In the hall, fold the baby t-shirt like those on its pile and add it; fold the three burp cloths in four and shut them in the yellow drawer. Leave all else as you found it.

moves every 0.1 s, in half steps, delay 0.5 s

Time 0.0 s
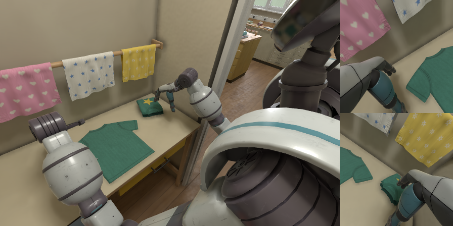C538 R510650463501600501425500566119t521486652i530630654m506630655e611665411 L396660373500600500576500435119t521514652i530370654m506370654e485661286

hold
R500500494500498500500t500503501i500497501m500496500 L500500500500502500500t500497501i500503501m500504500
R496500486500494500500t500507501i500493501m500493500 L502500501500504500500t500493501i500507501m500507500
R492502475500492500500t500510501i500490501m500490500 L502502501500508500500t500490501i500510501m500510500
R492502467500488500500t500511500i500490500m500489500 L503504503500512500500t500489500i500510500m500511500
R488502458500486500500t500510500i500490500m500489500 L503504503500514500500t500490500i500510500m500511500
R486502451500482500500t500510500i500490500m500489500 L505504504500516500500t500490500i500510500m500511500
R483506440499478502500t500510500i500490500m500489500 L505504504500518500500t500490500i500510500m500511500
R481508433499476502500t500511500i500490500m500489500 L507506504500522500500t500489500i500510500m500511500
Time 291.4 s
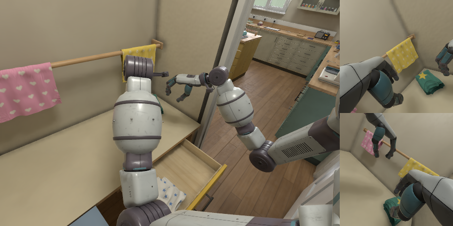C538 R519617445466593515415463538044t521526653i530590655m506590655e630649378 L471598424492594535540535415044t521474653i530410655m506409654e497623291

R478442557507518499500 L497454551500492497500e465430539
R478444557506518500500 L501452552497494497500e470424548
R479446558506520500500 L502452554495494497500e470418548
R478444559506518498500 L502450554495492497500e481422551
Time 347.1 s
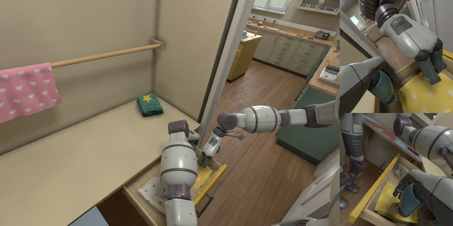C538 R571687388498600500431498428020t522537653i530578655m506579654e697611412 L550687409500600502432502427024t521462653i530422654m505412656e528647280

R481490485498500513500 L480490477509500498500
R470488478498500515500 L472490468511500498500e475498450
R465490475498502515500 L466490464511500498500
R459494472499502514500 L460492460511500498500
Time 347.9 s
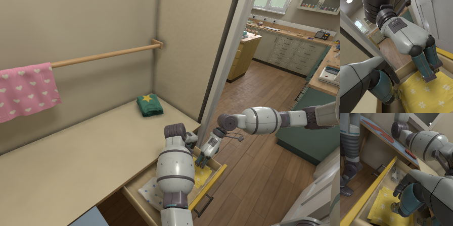C538 R565684384488599498431490428020t522537653i530578655m506579654e696613410 L544685403501600509432508427020t521462653i530422654m505421654e523646270

R456502474498502515500 L459504462513498497500
R452504476498502515500 L457508460513498497500
R449508475498502515500e475540469 L454510460511500498500
R449510475498502515500 L453510461511500498500
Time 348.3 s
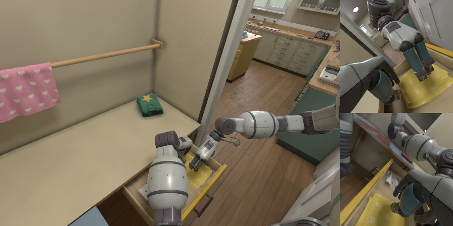C538 R556684378478598497432482429020t522537653i530578655m506579654e693619406 L536684395503598518432515428020t521462653i530422654m505421654e520646257

R451512474498504515500 L456512462513498497500
R451510477498504515500 L457512466513498497500
R455514479499502514500 L460516466511498498500
R460514482499502511500 L462516472509498498500
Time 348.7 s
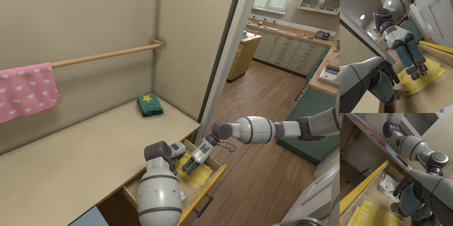C538 R545685373467594495434473430020t522537653i530578655m506579654e688627401 L526685387504596527433523429020t521462653i530422654m505421654e519645245

R466514485498502510500 L469516477507498499500
R468516485498502507500 L470516481506500498500
R473518487498502504500 L473518481504500499500
R475516487498500504500 L476518484
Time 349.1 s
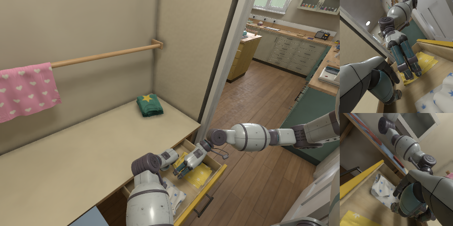C538 R534687368458590494436465432020t522537653i530578655m506579654e683634395 L517688379506593536435531431020t521462653i530422654m505421654e518644235

R478516490498500504500 L479518489502498499500
R482514492498502504500 L485516492
R488514495500502503500 L489514494502500499500
R493512498 L492510497
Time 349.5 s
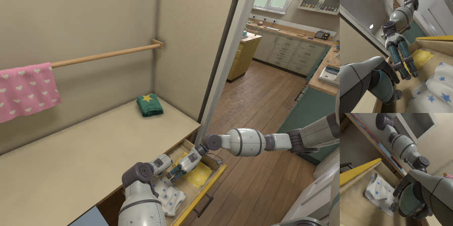C538 R527690364453588493437461433020t522537653i530578655m506579654e678638391 L511691375507591540435535432020t521462653i530422654m505421654e518643231

R495506497500500503500 L495508497
hold
hold
hold
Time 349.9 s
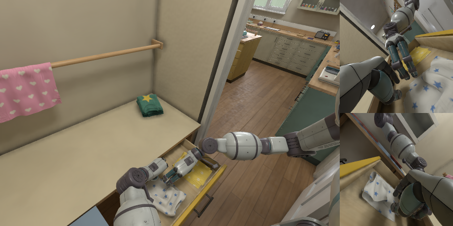C538 R523694363451587493437459434020t522537653i530578655m506579654e675640388 L507695373507591541436536432020t521462653i530422654m505421654e518643230

hold
R498504501 L498502501
R498508501 L497506500
R497512500 L497510500
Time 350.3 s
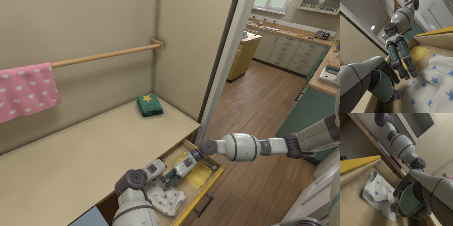C538 R522694362450586492438458434020t522537653i530578655m506579654e674641388 L506696372507591541436536432020t521462653i530422654m505421654e519643230

R499514498 L497514497
R499514498 L497514497
R499514498 L496514498501500502500
R497516500 L497514500
R498516501 L496514498
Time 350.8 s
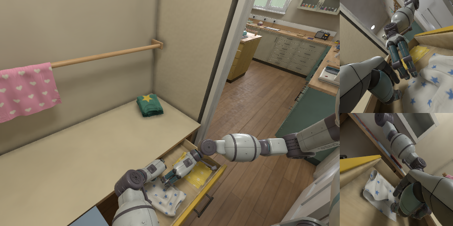C538 R522696362450586492438458434020t522537653i530578655m506579654e674641387 L506697372507591541436536432020t521462653i530422654m505421654e519643230

R498512501 L496510498
R500508500 L497508500
hold
hold
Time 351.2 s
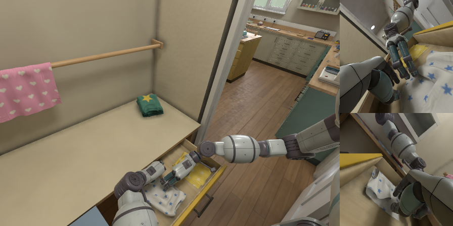C538 R522699362450586492438458434020t522537653i530578655m506579654e673642386 L505700372507591542436536432020t521462653i530422654m505421654e519644230

L501502502t501502501
Rt501497501 L503502503t501502501
L505502506
Rt501496501 L508504509
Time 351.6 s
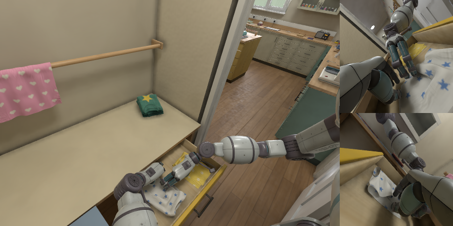C538 R522700362450586493438458434018t521540653i530578655m506579654e672642386 L505701372507591542436536432019t521461653i530422654m505421654e520644231

L511504512
Rt502495501 L512504514
L512504514t502502501
Rt502495501 L512504514
Rt502495501 L515504514
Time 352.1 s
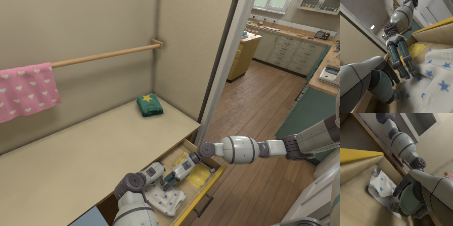C538 R522700362450586493438458434018t521540653i530578655m506579654e672642386 L506701373507591541436536432020t521462653i530422654m505421654e520644231

Rt502494501 L515504514
L513504512t502503500
L513504512
Rt503494502 L513504512
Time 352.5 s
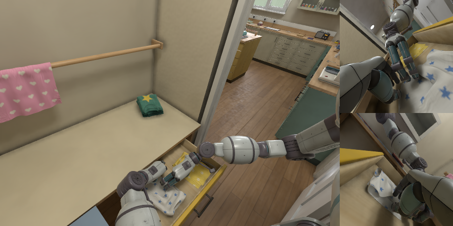C538 R522700362450586493438458434019t521539653i530578655m506579654e672642386 L508701375507591541436536432019t521462653i530422654m505421654e520645233

L513504512t503502501
L512504511
Rt503493502 L514504509
L511504506
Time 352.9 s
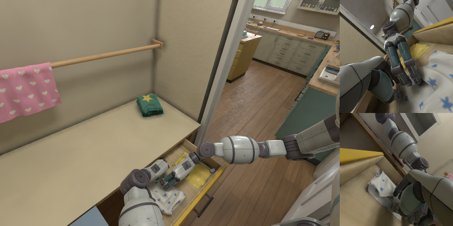C538 R522700362450586493438458434019t521539653i530578655m506579654e672642386 L510701377507591541436536432020t521462653i530422654m505421654e521646234

L508506506
hold
hold
hold
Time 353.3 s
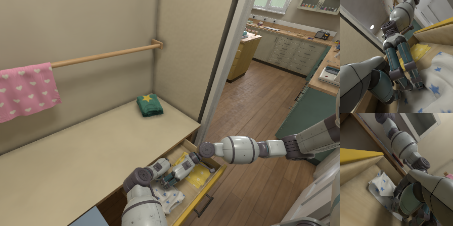C538 R522700362450586493438458434019t521539653i530578655m506579654e672642386 L513701379506591541436536432020t521463653i530422654m505421654e522646236

R500506500t503492501 L503502500
R500502500 L503500500t502501500
R500498500 L501496502
R502492499 L501490502
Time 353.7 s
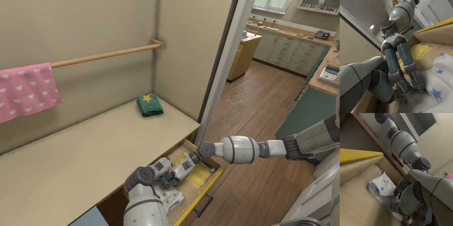C538 R521700362449586493438458434019t521539653i530578655m506579654e672642386 L514701380506591541436536432020t521463653i530422654m505421654e522646236

R503486497 L503484500499500498500
R505480496t500498501 L503478497497500500500t499499500
R508474493500500497500t498504499 L503474497496500501500t498499500
R509470492t498506499 L506472498494502502500
R511468491500498494500 L506470498491502502500
R513466491500498494500 L506468495491500502500e489494502
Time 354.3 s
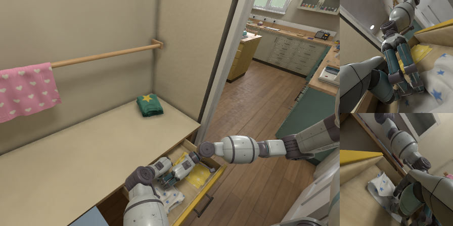C538 R522699362450586493438458434026t524532654i530578655m506579654e673642387 L514700380507591541436536432021t523463653i530422654m505421654e522646236

R516464494502498493500t499502500 L507468496491500502500e490494504
R518464493501498492500 L509468495490502504500e487492506
R517462495501498492500 L506462498489500502500
R519462497501498492500 L503460500490498501500
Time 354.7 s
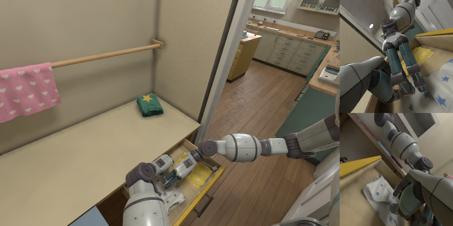C538 R523693361451587493437459434023t522535654i530578655m506579654e675640388 L515694379506592538435533431020t522463653i530422654m505421654e519645235

R523460502499500490500 L500456503490496501500
R524456506498504489500e512490511 L497452503490494501500
R528456510498504486500e513488512 L492448507490494501500
R532456515498504486500 L491446508489494499500
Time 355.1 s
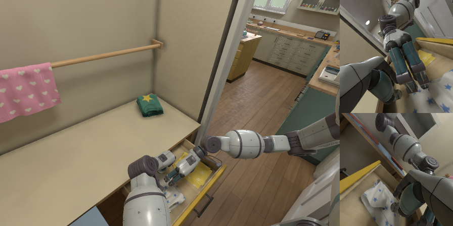C538 R527685359456590493436463432020t521538654i530578655m506579654e677638391 L516686378504595532434526430020t521462653i530422654m505421654e516643236

R533454519498504489500 L488444508487492501500
R531460521498504489500 L488448508489492502500
R524464521498506489500 L487452509492490499500
R517466522498508491500 L484456509494488500500
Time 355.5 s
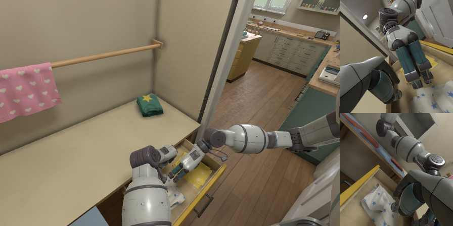C538 R532676360463593494432468434020t521538654i530578655m506579654e679635394 L516677379502597525437521425020t521462653i530422654m505421654e512641239

R511470525498514494500 L478464508496482498500
R507472529496518495500 L471466509499478498500
R502474533495518497500 L467468511500476497500
R496476538496518498500 L460468511502476499500e502504509
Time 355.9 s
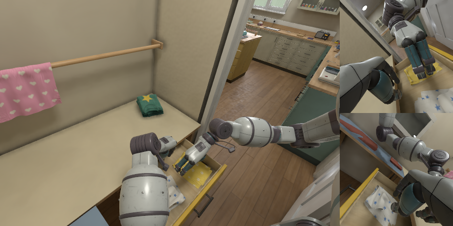C538 R539667364471595494428474436020t521538654i530578655m506579654e682631399 L513665380500599517441514421020t521462653i530422654m505421654e507638244

R492478542497518497500 L455472513502476499500
R489480542497518497500 L452474512499476498500
R483476541496518498500 L447470512500476500500
R480478541496518498500e485510495 L447472512500476500500
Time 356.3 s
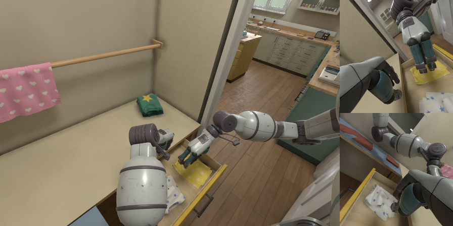C538 R541661370474596494420476445020t521538654i530578655m506579654e685628400 L508657382500599515452513413020t521462653i530422654m505421654e505637246

R479476540497518500500 L448472511502476499500
R478476535497520500500 L451470511502476499500
R476476534497520500500 L451470511503476500500
R474476531496520501500 L451468511506476500500
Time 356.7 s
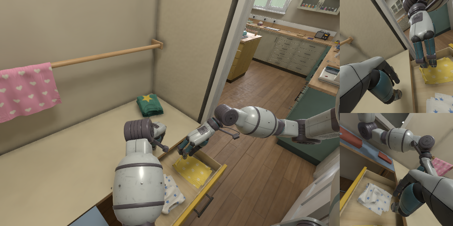C538 R539656378475597495413476457020t521538654i530578655m506579654e684628401 L498651385499599515469513406020t521462653i530422654m505421654e505637249

R472476535497520503500 L450466509507474502500
R469474535497520503500 L448468508507474502500
R466472535497520503500 L447468509507476502500
R465474536497520503500 L447468509507476502500e505502517
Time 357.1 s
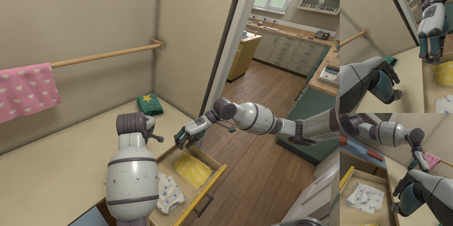C538 R535651387475597496408475470020t521538654i530578655m506579654e680631400 L487645387497599515486514402020t521462653i530422654m505421654e503636251

R465476536497520503500 L447468509507476502500
R466476535497518503500 L450470509507476502500
R470480529497516503500 L456474507504480502500
R474482525498514501500 L464480505504484502500
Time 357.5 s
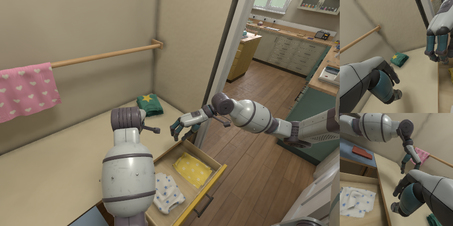C538 R528645394473596496405473485020t521538654i530578655m506579654e674634399 L476638389494598519504519402020t521462653i530422654m505421654e503636254

R480488517498510501500 L471484504504488502500
R486492512500506500500 L481490503503492500500
R492494507 L490494501501496502500
hold
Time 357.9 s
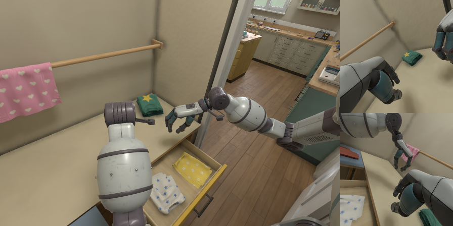C538 R521640401471596497404471498020t521538654i530578655m506579654e666637398 L465631391490597522521524405020t521462653i530422654m505421654e503636258

hold
hold
R500502497500502500500t500498500i500501500m500501500
R502506496499506498500t500495500i500505500m500504500
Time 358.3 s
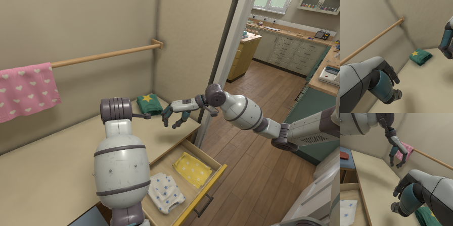C538 R517638405471596498404471505020t521538654i530578655m506579654e662638398 L459628392488597523528526407020t521462653i530422654m505421654e503635260

R503508492500508497500t500492500i500508500m500507500
R505508490500510497500m500506500
R505510488499512496500
R505514485499514493500
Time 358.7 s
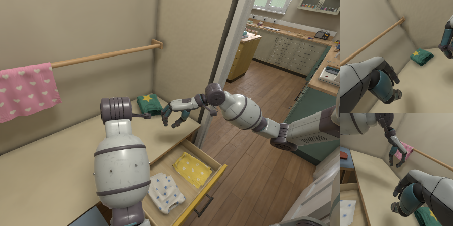C538 R517638405471596499404471506020t521538654i530578655m506579654e661638398 L459628392488596523528526407020t521462653i530422654m505421654e503636259

R504518480499516493500
R506520479499518493500
R507522478499520493500
R507524475501520492500
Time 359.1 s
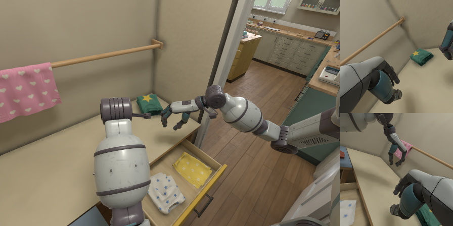C538 R518640403473596500404473513035t521530654i530586655m506586654e661640394 L459628392488596523528526407020t521462653i530422654m505421654e503636259

R509528474501520492500
R507526475501520492500
R506528473498520491500
R508528472498520491500
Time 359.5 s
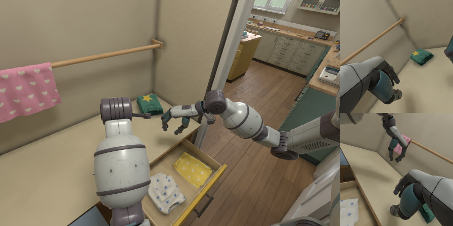C538 R520644399478598502406478525036t521530654i530586655m506586654e659645386 L459628392488596523528526407020t521462653i530422654m505421654e503636259

R509530471499520493500
R509532468499520493500
R509534465498520494500
R508534461499522496500
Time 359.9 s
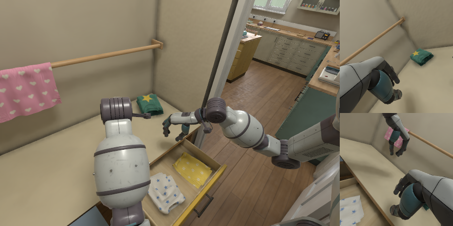C538 R522649394484599504409484539036t521530654i530586655m506586654e657649377 L459628392488596523528526407020t521462653i530422654m505421654e503636259

R510538460499522496500
R511540458498520494500
R511540461498520494500
R508542461498520494500e501508462
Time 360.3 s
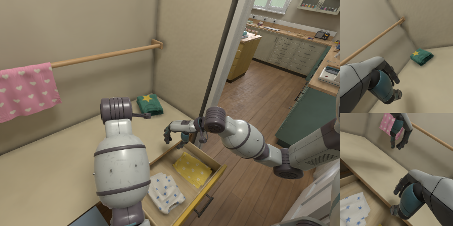C538 R524656387489599504416489553036t521530654i530586655m506586654e655654365 L459628392488596523528526407020t521462653i530422654m505421654e503636259

R507544465498520494500e502502487
R506546471498520494500e501502486
R503546476498522494500e498502489
R503550479498520494500e497500500
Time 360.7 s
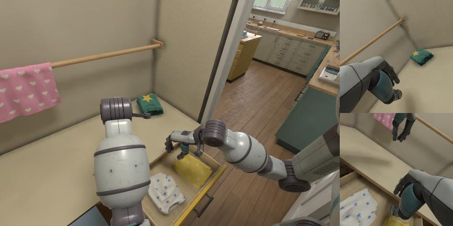C538 R526664379493600504425493566036t521530654i530586655m506586654e655657352 L459628392488596523528526407020t521462653i530422654m505421654e503636259

R501550486497518497500e498500501 L500500500
R502554490496516498500e502500506
R502554493497514497500e502498517
R500546497499512498500e499498511
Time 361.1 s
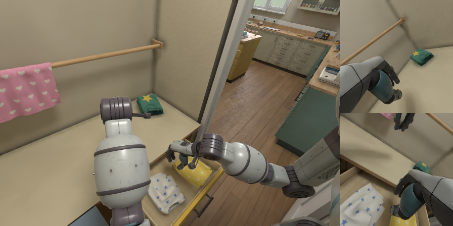C538 R528674372498600502436497577036t521530654i530586655m506586654e655657348 L459628392488596523528526407020t521462653i530422654m505421654e503636259

R500540497499510498500
R502538496499508498500
R500526497
R499518498498504501500
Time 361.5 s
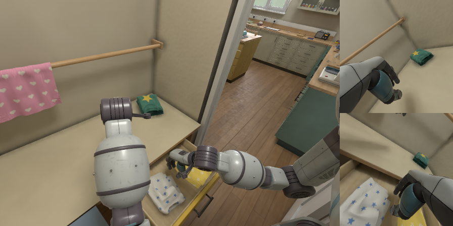C538 R528685370500600501446499584036t521530654i530586655m506586654e655657350 L459628392488596523528526407020t521462653i530422654m505421654e503636260

R500510500
hold
L500500500
hold
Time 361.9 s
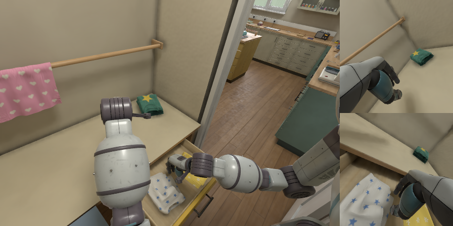C538 R528693369501600500451500587036t521530654i530586655m506586654e655657348 L459628392488596523528526407020t521462653i530422654m505421654e503636260

hold
R500504500
R498508501
R501512502
R501514502
R501516502
